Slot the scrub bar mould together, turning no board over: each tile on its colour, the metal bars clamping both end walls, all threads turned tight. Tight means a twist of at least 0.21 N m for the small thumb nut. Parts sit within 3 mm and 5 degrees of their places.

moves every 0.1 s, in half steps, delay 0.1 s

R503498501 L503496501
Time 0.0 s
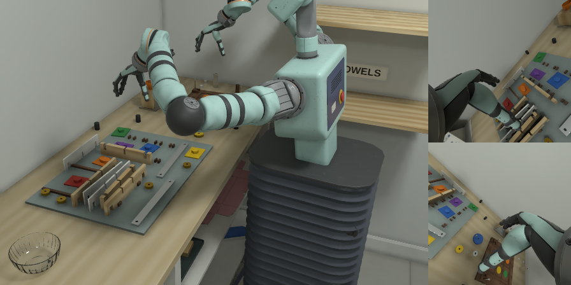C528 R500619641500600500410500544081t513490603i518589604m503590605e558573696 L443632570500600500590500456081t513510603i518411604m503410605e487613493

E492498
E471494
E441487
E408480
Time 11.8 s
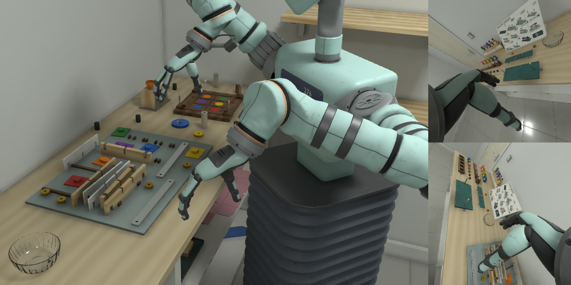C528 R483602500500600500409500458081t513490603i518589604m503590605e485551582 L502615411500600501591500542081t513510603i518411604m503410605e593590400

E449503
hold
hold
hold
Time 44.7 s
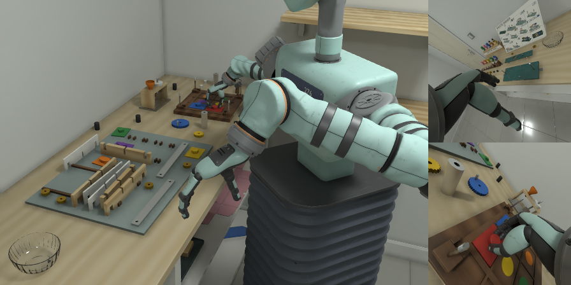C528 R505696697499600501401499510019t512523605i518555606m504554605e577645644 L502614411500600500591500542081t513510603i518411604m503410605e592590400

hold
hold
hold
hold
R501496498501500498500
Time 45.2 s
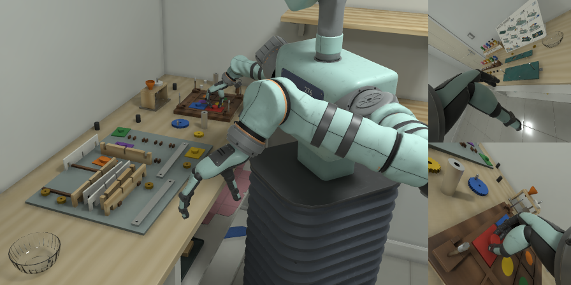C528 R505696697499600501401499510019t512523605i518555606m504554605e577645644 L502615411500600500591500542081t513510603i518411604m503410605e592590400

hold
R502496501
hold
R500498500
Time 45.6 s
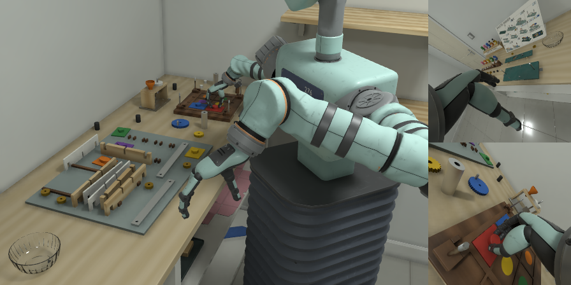C528 R505696698500600501401500510019t512523605i518555606m504554605e577645644 L502615411500600500591500542081t513510603i518411604m503410605e592590400

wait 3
Rt501507499i499494499m500499500
Rt499500500i500499500m500499500
Rt500499500i500501500m500501500
Rt500499500i500502500m500502500
Rt500498500i500502500m500503500
Rt500498500i500503500m500503500
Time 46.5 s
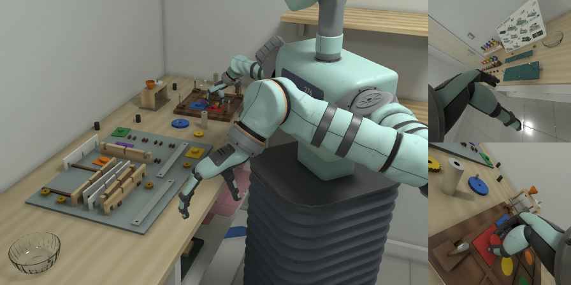C528 R505696698500600501401500510023t512521605i518557606m503556605e577645644 L502615411500600500591500542081t513510603i518411604m503410605e592590400

Rt501494500i500507500m500507500
hold
Rt501497500
hold
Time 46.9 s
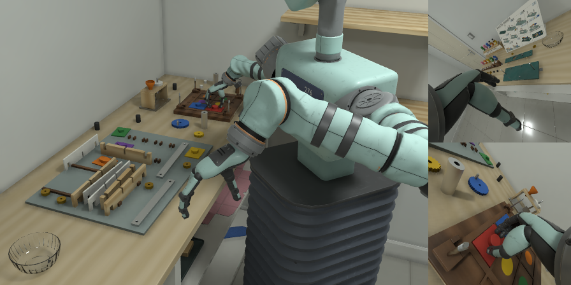C528 R505696698500600501401500510034t513516605i518563606m503562605e577645644 L502615411500600500591500542081t513510603i518411604m503410605e592590400

hold
Ri500499500
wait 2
R501496498
R501494498
R500494500
hold
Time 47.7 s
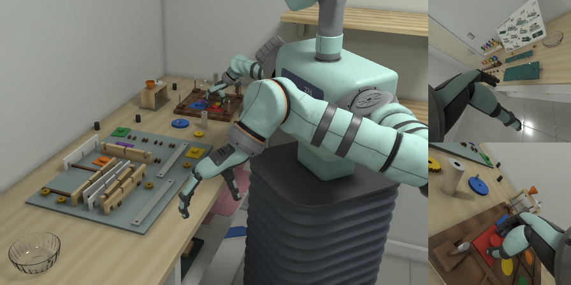C528 R506695697500600501401500510035t513516605i518563606m503563605e577645644 L502615411500600500591500542081t513510603i518411604m503410605e592590400

hold
hold
R501482498
R495466496500502500500
R474456484500506500500
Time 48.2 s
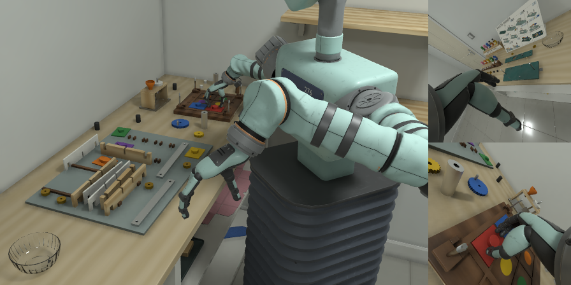C528 R505693697500600501401500510035t513516605i518563606m503563605e578643645 L502615411500600500591500542081t513510603i518411604m503410605e592590400

R453452469500514500500
R432464457500520500500
R415480449500522500500e473502511
R408492446499524502500e457512512
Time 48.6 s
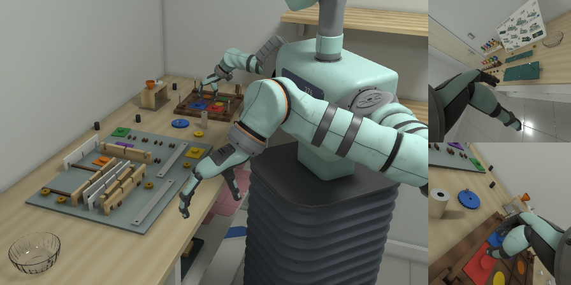C528 R493685690501600502402501522035t513516605i518563606m503563605e576640647 L502615411500600500591500542081t513510603i518411604m503410605e592591400

R408496446499526502500e450518508
R409496447499526502500e438522507
R410496445499526502500e429522505
R410496445499526502500e422524501
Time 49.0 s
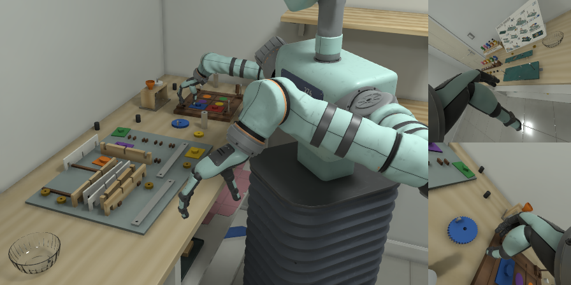C528 R472685678501600501409500541035t513516605i518563606m503563605e562645649 L502615411500600500591500542081t513510603i518411604m503410605e592591400

R410496445500526500500e414524495
R410496445500524500500
R410496445499524502500
R412496447500526503500
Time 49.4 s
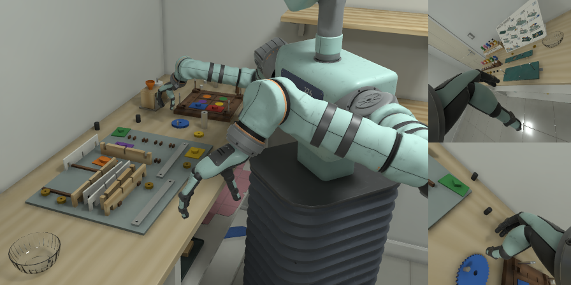C528 R452685666501600500418501557035t513516605i518563606m503563605e542649647 L502615411500600500591500542081t513510603i518411604m503410605e592591400

R412496447500526503500
R410496445499524502500
R410496445500524500500
R415494446502524501500
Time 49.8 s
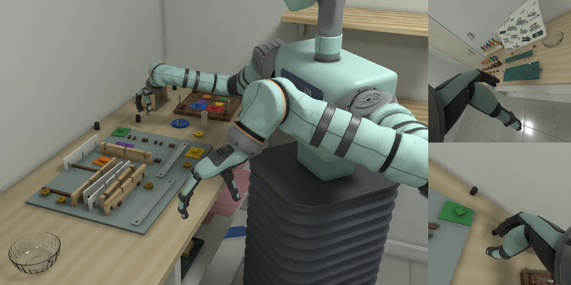C528 R434685656500600500429500571035t513516605i518563606m503563605e524652641 L502615411500600500591500542081t513510603i518411604m503410605e592591400

R422496450500522503500
R439498461499518502500
R462498474499512502500
R482498488
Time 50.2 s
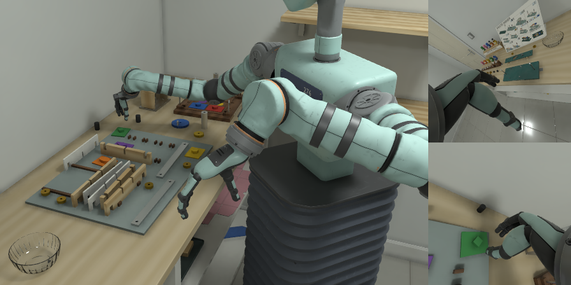C528 R416685645501600500442500582035t513516605i518563606m503563605e504652629 L502615411500600500591500542081t513510603i518411604m503410605e592590400

hold
hold
hold
hold
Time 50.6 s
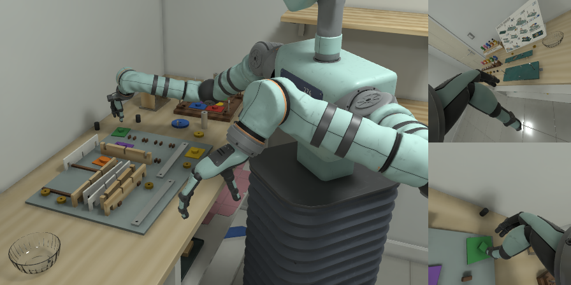C528 R414685644500600500444500583035t513516605i518563606m503563605e502651627 L502615411500600500591500542081t513510603i518411604m503410605e593590400

hold
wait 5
R504498501
hold
hold
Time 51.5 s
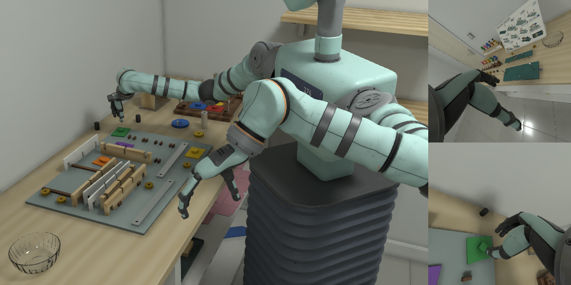C528 R414685644500600500444500583035t513516605i518563606m503563605e502652627 L502615411500600500591500542081t513510603i518411604m503410605e593590400

hold
R503514500t500501500i500499500m500499500
R506534499
R506542499
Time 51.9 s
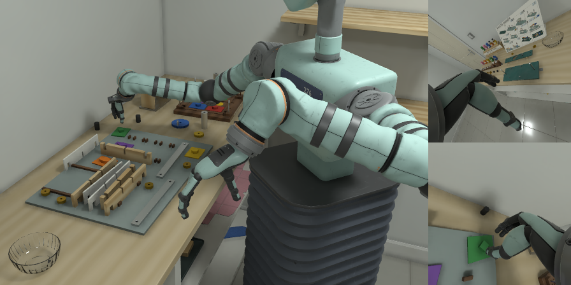C528 R414689644500600500444500583034t513516605i518562606m503563605e503652626 L502615411500600500591500542081t513510603i518411604m503410605e593590400

R503542500i500500499
R503534500
R503522500
R503508500
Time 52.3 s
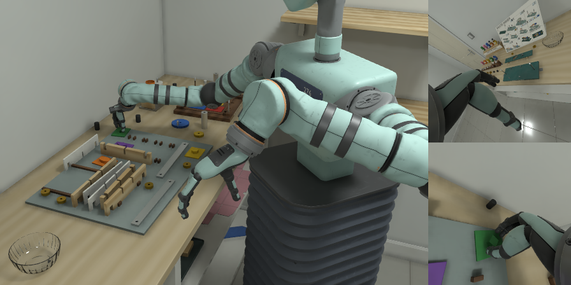C528 R415697644500600500444500583033t513516605i518562605m503562605e503654625 L502615411500600500591500542081t513510603i518411604m503410605e593590400

hold
hold
Rt500506499i500496500m500495500
hold
Rt500506500i500496500m500495500
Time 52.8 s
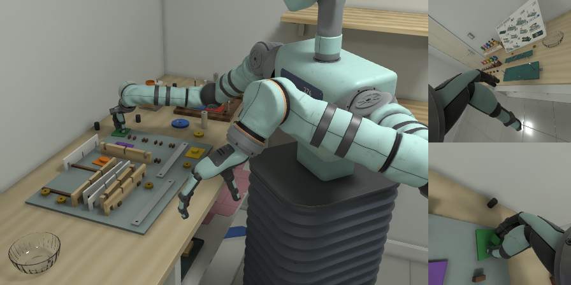C528 R415698644500600500444500583026t513520604i518559605m503559605e503654625 L502615411500600500591500542081t513510603i518411604m503410605e593590400

Ri500496500m500495500
Rt500503500i500496500m500495500
Rt499504500i500496500m500495500
Rt499504500i500496500m500495500
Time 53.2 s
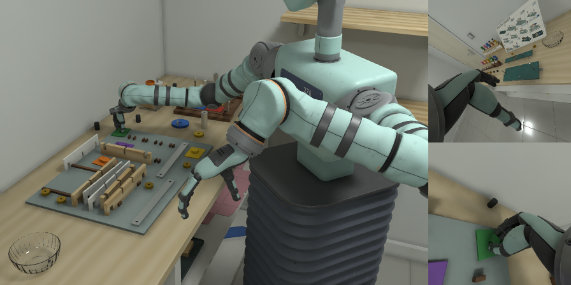C528 R415698644500600500444500583017t513524605i518555605m503553605e503654625 L502615411500600500591500542081t513510603i518411604m503410605e593590400

Rt500502500i500496500m500497500
Rt500499499i500496500m500500499
Rt500503499i499500500m500498499
Rt500509498i499498499m500497499
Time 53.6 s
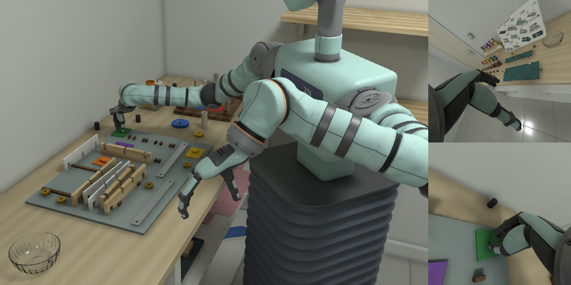C528 R415698644500600500444500583016t513523605i518552605m503552605e503654625 L502615411500600500591500542081t513510603i518411604m503410605e593590400

Rt501514496i499496498m500495498
Rt501514496i500493498m500495498
Rm500494498
Ri500493498
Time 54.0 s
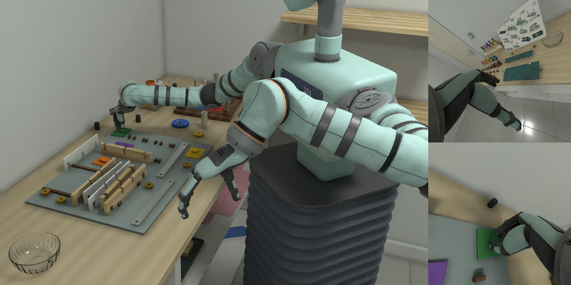C528 R415698644500600500444500583013t513526604i518552605m503552605e503654625 L502615411500600500591500542081t513510603i518411604m503410605e593590400

hold
hold
R503486500
R503476500
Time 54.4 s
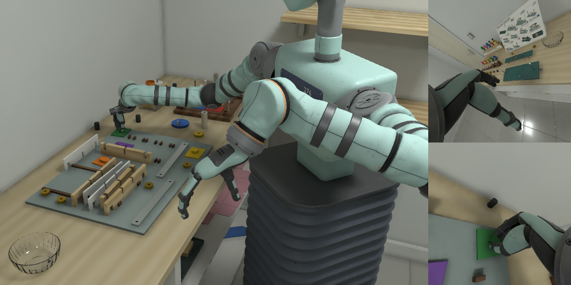C528 R415697644500600500444500583013t513526604i518552605m503552606e503654625 L502615411500600500591500542081t513510603i518411604m503410605e593590400

R502466501
R500458500
R501460498
R503470500
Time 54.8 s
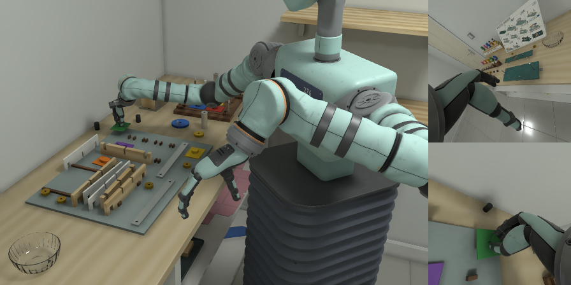C528 R415689644500600500444500583013t513526604i518552605m503552606e503653626 L502615411500600500591500542081t513510603i518411604m503410605e593590400

R503482500501500498500
hold
Rt500512497
R502498501
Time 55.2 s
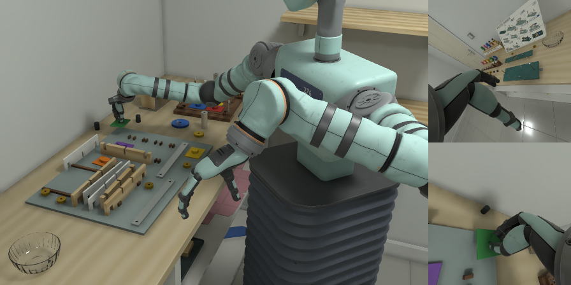C528 R415688644500600500444500583013t513526604i518552605m503552606e502653626 L502615411500600500591500542081t513510603i518411604m503410605e593590400

hold
B500499500
B494494500
B484484501
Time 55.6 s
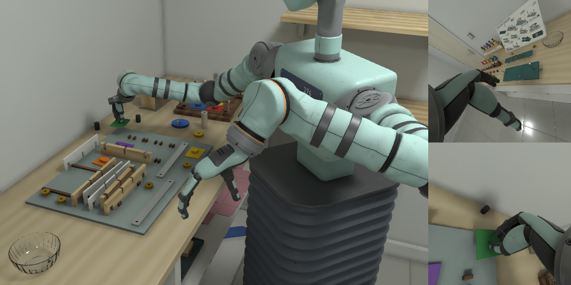C528 R415688644501600501444500583013t513526605i518552605m503552606e503653627 L502615411500600501591500542081t513510603i518411604m503410605e593590401

B474473501
L509486520497500500500 B466465501
R506502515 B462462501
B463462501
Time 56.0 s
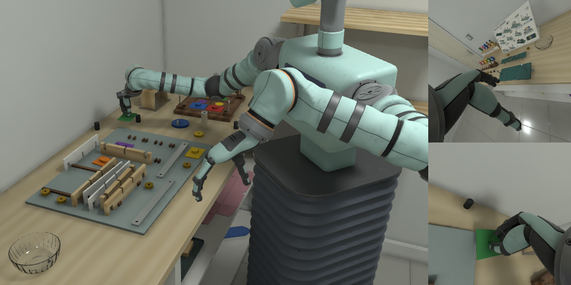C528 R422688664500600500444500583013t513526605i518552605m503552606e510653646 L510614432500600500591500542081t513510603i518411604m503410605e600590420

B468467501
B477476501
B488488501
hold
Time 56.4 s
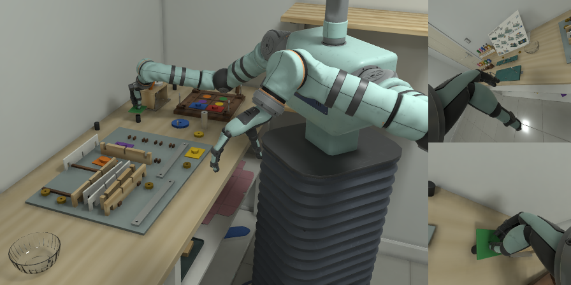C528 R426688678500600500443500582013t513526605i518552605m503552606e514653660 L516614447500600499591500542081t513510603i518411604m503410605e605591434

hold
hold
hold
Rt499512496m501494497
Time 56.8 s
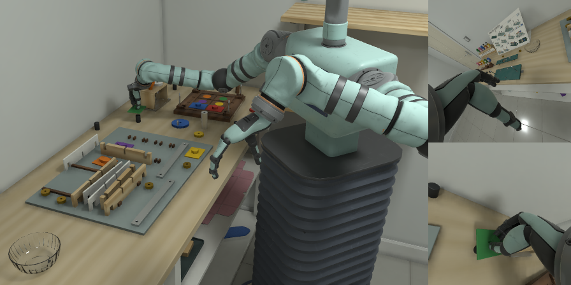C528 R426688676501600501443500582013t513526605i518552605m503552606e514653660 L514615444500600500591500542081t513510603i518411604m503410605e605590434

hold
hold
hold
hold
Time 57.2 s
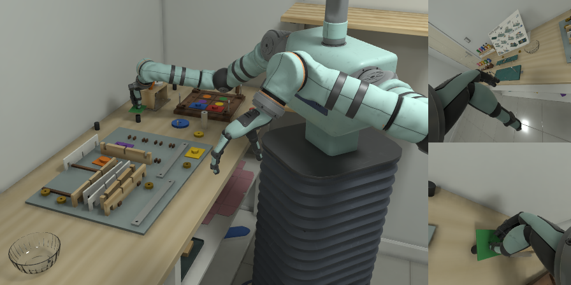C528 R426688677500600500443500582013t512526604i518552605m504552605e514653660 L515614445500600500591500542081t513510603i518411604m503410605e605590434

hold
R504476501
R506454502
R514432509500494500500
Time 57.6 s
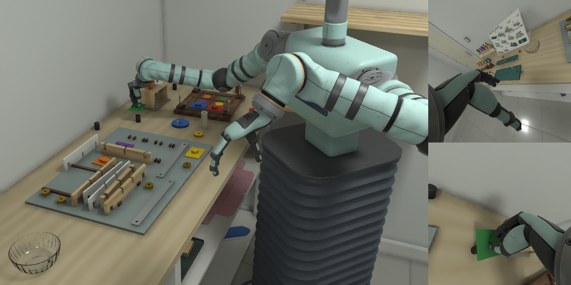C528 R426683677500600500443500582013t512526604i518552605m504552605e514652660 L515615445500600500591500543081t513510603i518411604m503410605e605590434

R527418514500488500500
R549426525500478500500
R565446535500468500500
R572470541498464499500
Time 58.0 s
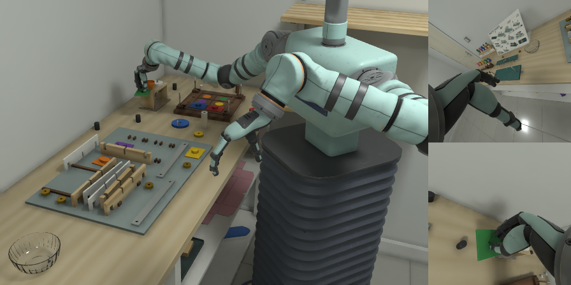C528 R436669682500600500431500572013t512526604i518552605m504552605e522651668 L515615445500600500591500542081t513510603i518411604m503410605e605590434

R575486544498464499500
R577494542500464500500
R575496541500464500500
R574498540498464499500
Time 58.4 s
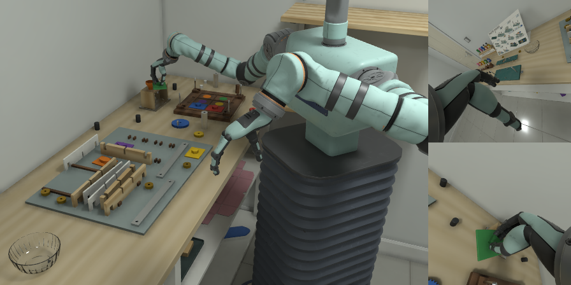C528 R452667691500600500413500550013t512526604i518552605m504552605e541651677 L515615445500600500591500543081t513510603i518411604m503410605e605590434

R574498540498466499500
R575496541500466500500
R575496541500464500500t501512497
R575498541500464500500
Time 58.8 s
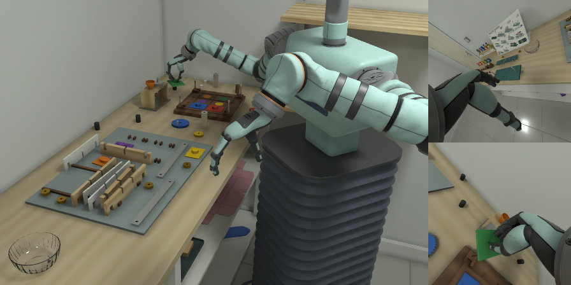C528 R466667699500600500404500528013t512526604i518552605m504552605e554650680 L515615445500600500591500542081t513510603i518411604m503410605e605590434

R574498542501464498500
R575498541501464498500e546492504
R574496540500466500500e540492502
R574498540500466500500e536486504
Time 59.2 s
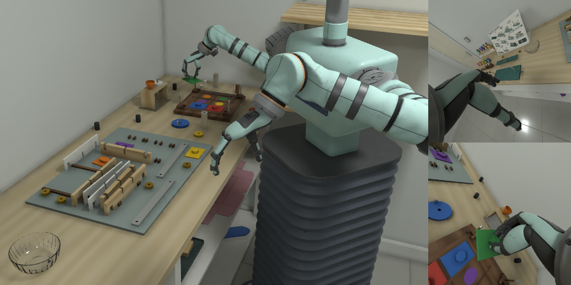C528 R484667709499600500400499497013t512526605i518552605m504552605e569648682 L515615445500600500591500542081t513510603i518411604m503410605e605591434

R572498541501464498500e531482507
R575498541498464499500e524480509
R575500541498464499500
R572514541501464498500
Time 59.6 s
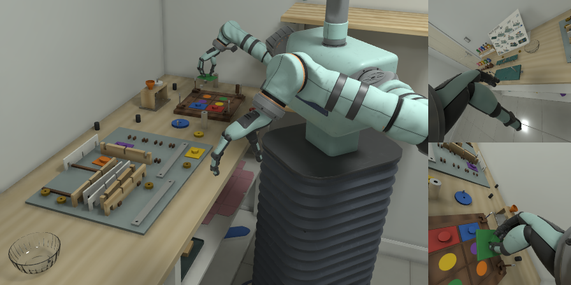C528 R501667719500600499405499470013t512526605i518552605m504552605e575644683 L515614445500600500591500543081t513510603i518411604m503410605e605590434

R569532539501466498500
R557556531501472498500
R542578521501480498500
R522580511500488500500e479532485
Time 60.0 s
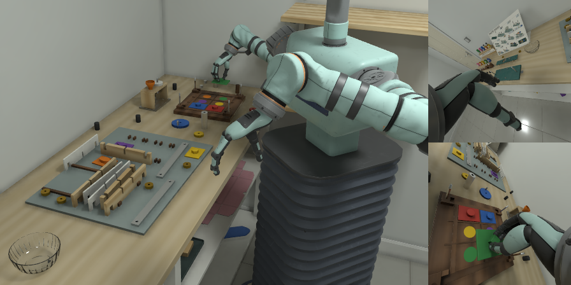C528 R512678725500600500412499452013t512526605i518552605m504552605e575643683 L515615445500600500591500543081t513510603i518411604m503410605e605591434

R510570503e477532484
R503548500e483522489
R501528498501500498500
R501512498
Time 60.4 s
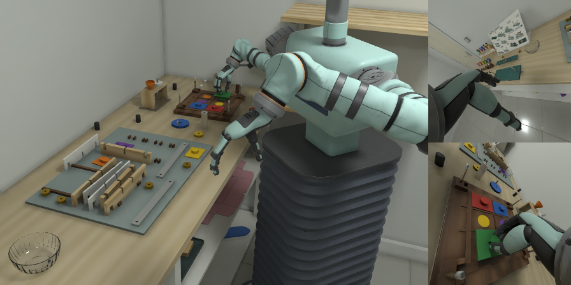C528 R514692726499600499414499448013t512526605i518552605m504552605e571649680 L515615445500600500591500543081t513510603i518411604m503410605e605590434

hold
hold
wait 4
R503498500500502497500
R503500500501506496500
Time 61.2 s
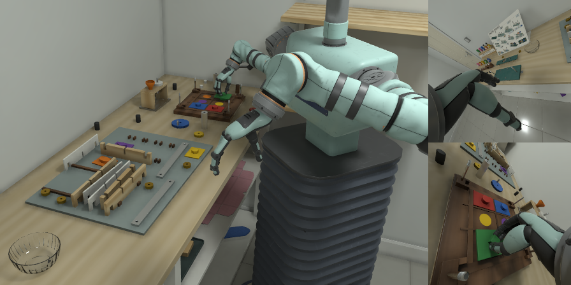C528 R514693726500600499414500449013t512526605i518552605m504552605e571650680 L515615445500600500591500543081t513510603i518411604m503410605e605590434

R501502498501506496500
R501504498498504496500
R500508500
R500510500
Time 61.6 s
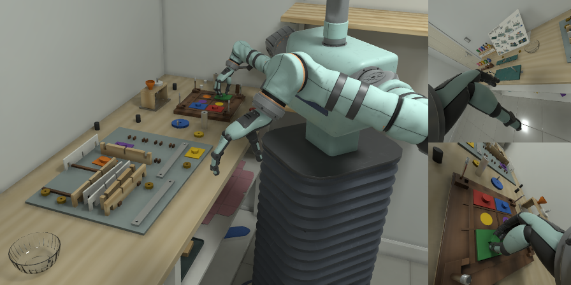C528 R515694726504600499413503452013t512526605i518552605m504552605e570650680 L515615445500600500591500543081t513510603i518411604m503410605e605590434

hold
Rt502512496
R503498500
hold
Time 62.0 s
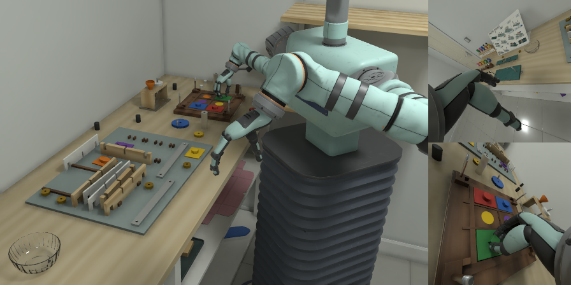C528 R515696726504600499413503452013t513526605i518552605m504551605e570651680 L515615445500600500591500543081t513510603i518411604m503410605e605590434

hold
hold
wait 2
R502496501500498497500
hold
